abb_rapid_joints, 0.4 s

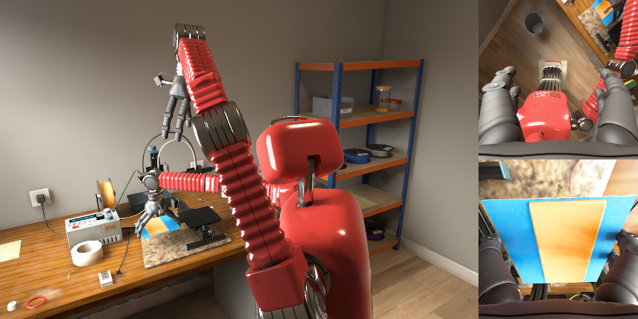R joints 89 31 -73 42 73 -91 -36, 706 -387 86, 4 -5 -100, 71 71 0, 126, tips 19 -84 139, 18 88 137, -18 87 138, -18 -85 139. L joints 161 -11 -109 39 -31 115 -36, 399 -77 603, 14 0 -99, 0 -100 0, 126, tips 18 74 147, 18 -74 147, -18 -74 147, -18 74 147. Torso joints 344. Camera -3 752 794, 27 -92 -30, -96 -28 -3
T_ROB_R: MoveAbsJ [88.6,31.0,-73.1,41.7,72.8,-91.0,-35.9], vmax, fine, tool0;
T_ROB_R: g_MoveTo 126.1;
T_ROB_R: Set_thumb [18.5,-84.5,139.0];
T_ROB_R: Set_index [18.4,87.6,137.0];
T_ROB_R: Set_middle [-18.4,87.1,137.6];
T_ROB_R: Set_ring [-18.4,-85.2,138.7];
T_ROB_L: MoveAbsJ [161.3,-11.3,-109.5,39.0,-31.1,114.6,-35.9], vmax, fine, tool0;
T_ROB_L: g_MoveTo 126.1;
T_ROB_L: Set_thumb [18.4,74.0,146.6];
T_ROB_L: Set_index [18.4,-74.1,146.5];
T_ROB_L: Set_middle [-18.4,-74.1,146.5];
T_ROB_L: Set_ring [-18.4,74.1,146.5];
Set_torso [343.5];

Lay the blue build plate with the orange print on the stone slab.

T_ROB_R: MoveAbsJ [84.9,33.1,-74.3,41.8,73.4,-86.1,-37.4], vmax, fine, tool0;
T_ROB_R: Set_thumb [18.5,-62.8,146.8];
T_ROB_R: Set_index [18.4,49.3,148.7];
T_ROB_R: Set_middle [-18.4,47.5,149.4];
T_ROB_R: Set_ring [-18.4,-49.4,149.4];
